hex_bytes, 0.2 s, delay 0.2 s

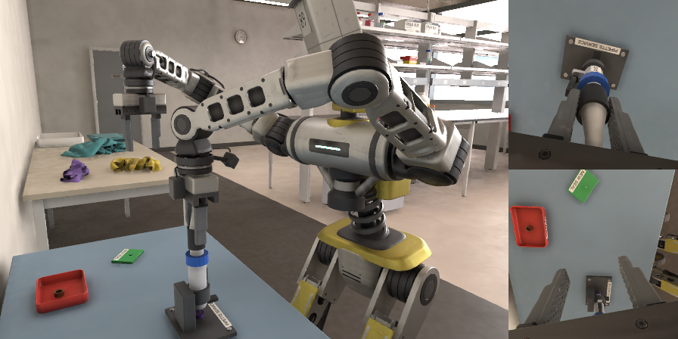R -267 120 867, 0 100 0, 71 0 70, 58. L -109 259 647, 0 100 0, 49 0 -87, 32. Base. Camera 1208, 0 20 98, 100 0 0

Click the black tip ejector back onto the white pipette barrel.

8008008008008008007997FF801862800800800D49800800800
